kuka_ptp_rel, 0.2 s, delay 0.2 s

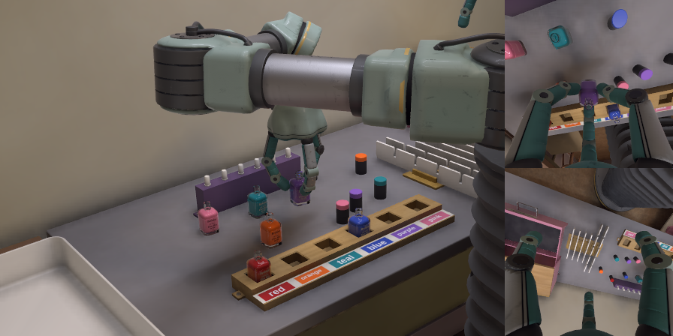R joints 108 32 -80 107 -117 131 121, 433 -130 300, 0 0 -100, 0 100 0, 142, tips 0 -82 147, 71 41 147, -71 41 147. L joints 93 50 -99 108 -122 100 -36, 473 258 86, 0 0 -100, 45 -89 0, 28, tips 0 22 146, 19 -12 146, -19 -11 145. Torso joints 308. Base. Camera -531 749 616, 85 -34 -41, -40 -91 -6

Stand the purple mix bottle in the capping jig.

L: PTP_REL {A1 -1.37, A2 -3.74, A3 2.45, A4 5.44, A5 -1.24, A6 1.65, A7 13.72}
L: GRIP(12.4)
L: SET_thumb({thumb_x 0.0, thumb_y -2.1, thumb_z -1.3})
L: SET_index({index_x -2.0, index_y 1.0, index_z -1.0})
L: SET_middle({middle_x 2.1, middle_y 0.1, middle_z -1.1})
